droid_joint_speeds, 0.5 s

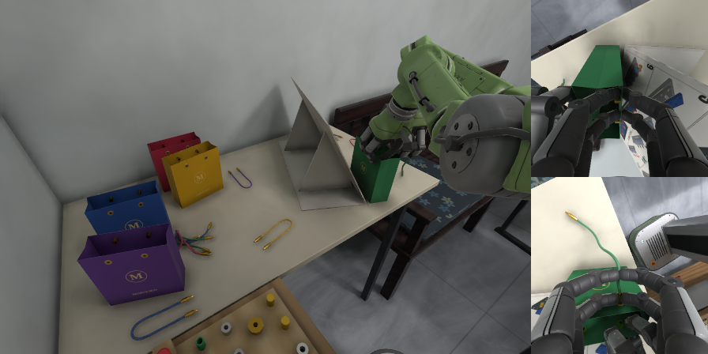R joints 19 -9 38 74 123 147 -48, 414 -302 128, -15 9 -99, -86 49 17, 0, tips 18 -6 131, 18 6 132, -18 9 131, -18 -9 130. L joints -52 13 32 51 145 93 85, 456 -233 143, 30 -17 -94, 50 86 0, 0, tips 18 7 146, 18 -5 145, -18 -4 145, -18 8 146. Torso joints 834. Base. Camera 178 370 509, 63 -50 -59, -63 -77 -2

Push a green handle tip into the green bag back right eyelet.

[0.03, -0.01, 0.01, 0.00, 0.00, -0.01, -0.03, 1.00, 0.000, -0.004, 0.004, 0.000, 0.006, 0.010, 0.000, 0.005, 0.008, 0.000, -0.006, 0.009, 0.00, -0.01, 0.00, 0.01, 0.00, 0.00, 0.00, 1.00, 0.000, 0.000, 0.000, 0.000, 0.000, 0.000, 0.000, 0.003, -0.003, 0.000, -0.003, -0.002, 0.000, 0.000, 0.000, 0.000]
